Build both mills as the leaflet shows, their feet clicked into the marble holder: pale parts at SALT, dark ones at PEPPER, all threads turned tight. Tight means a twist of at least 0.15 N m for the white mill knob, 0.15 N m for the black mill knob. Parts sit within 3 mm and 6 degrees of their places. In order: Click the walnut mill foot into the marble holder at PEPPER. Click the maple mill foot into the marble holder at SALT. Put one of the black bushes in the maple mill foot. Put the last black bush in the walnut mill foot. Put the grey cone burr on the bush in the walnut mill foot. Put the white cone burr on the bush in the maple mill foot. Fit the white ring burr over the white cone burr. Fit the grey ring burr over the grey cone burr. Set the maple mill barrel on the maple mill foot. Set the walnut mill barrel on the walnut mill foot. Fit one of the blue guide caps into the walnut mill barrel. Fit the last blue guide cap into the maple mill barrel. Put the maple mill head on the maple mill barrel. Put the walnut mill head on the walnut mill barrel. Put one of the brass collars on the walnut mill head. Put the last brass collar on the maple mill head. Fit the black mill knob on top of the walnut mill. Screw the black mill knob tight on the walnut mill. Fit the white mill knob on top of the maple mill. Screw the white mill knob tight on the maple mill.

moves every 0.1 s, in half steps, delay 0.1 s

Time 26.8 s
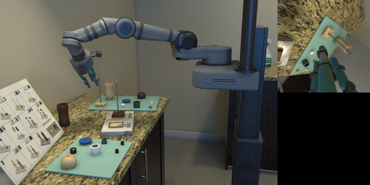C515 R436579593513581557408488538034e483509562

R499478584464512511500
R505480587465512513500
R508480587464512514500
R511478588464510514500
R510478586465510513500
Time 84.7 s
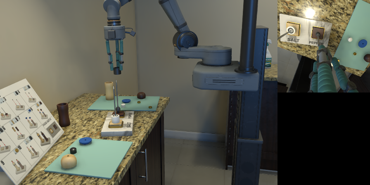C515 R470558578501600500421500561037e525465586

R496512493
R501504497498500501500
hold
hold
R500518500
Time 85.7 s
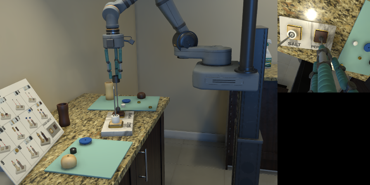C515 R469569575501600500421501562037e521468584

R500594500
R500600500
R500594500
R500580500e462542500
R500562500
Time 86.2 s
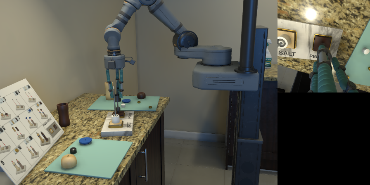C515 R469595576501600500421501562037e509476583

R501550502
R500540500
R502530499
R500516500
hold
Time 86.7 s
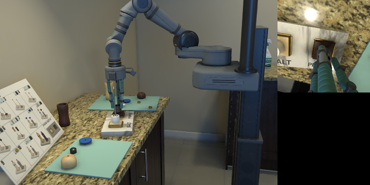C515 R469606576501600500421500562037e503484582

R500498500
hold
R500500500500500500512
R500500500
hold
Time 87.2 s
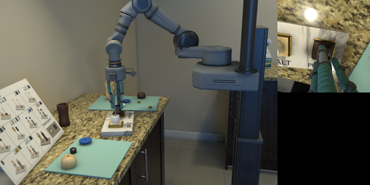C515 R469607576500600500421500562039e502485582

hold
R500494500500500500508
R500466500
R502434499
R502410499
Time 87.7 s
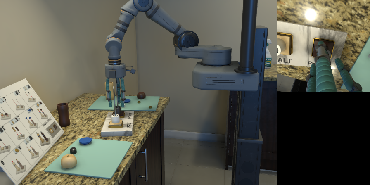C515 R469602576500600500421500562057e504483583

R502398499
R500392500
R499392503502500499520
R498398511
R494410525501504497500
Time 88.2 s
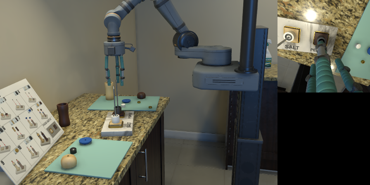C515 R469573576499600500421500561060e518470585

R487454558499512498500
R479500589500520500500
R475526606500524500500
R475530606500524500500
R477528602501522502500
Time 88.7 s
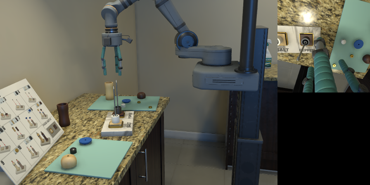C515 R464568596500600499431500572077e519469593

R479526601501522502500
R478528604501522502500
R477530605501522502500
R476528603502522503500
R476528603502522503500
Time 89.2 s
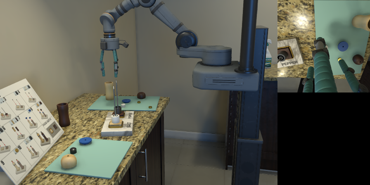C515 R458576623500600499448500585077e512478608

R476528603500522504500
R476528603500522504500
R477528605502522503500
R476528600501520502500
R477526590501520502500
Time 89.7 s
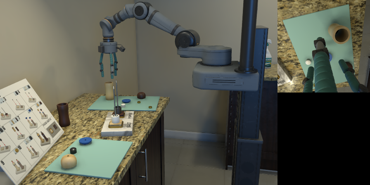C515 R452583651498600499466500594077e505492624

R480526577502518503500
R487528546
R494526520
R496516505
R497504502
